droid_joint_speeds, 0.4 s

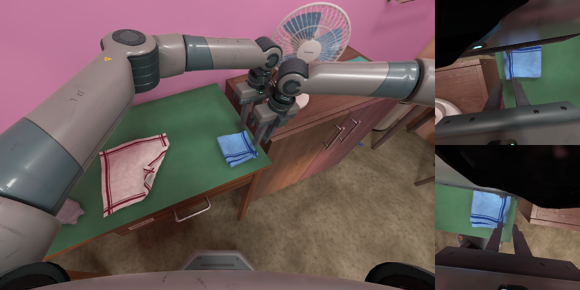R joints 85 40 -98 115 82 -75 52, 538 -153 163, 2 11 -99, 40 -91 -10, 27. L joints 87 -5 -101 66 95 -84 -87, 618 -112 163, -8 7 -99, -39 92 10, 27. Torso joints 692. Base. Head 0 54. Camera 129 -3 712, 58 0 -82, 0 -100 0

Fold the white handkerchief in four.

[0.10, -0.24, -0.04, -0.36, 0.17, -0.07, -1.13, 0.74, 0.11, 0.49, -0.07, 0.48, 0.01, 0.13, 0.98, 0.74, -0.004, 0.000, 0.000, 0.000, 0.00, 0.00]
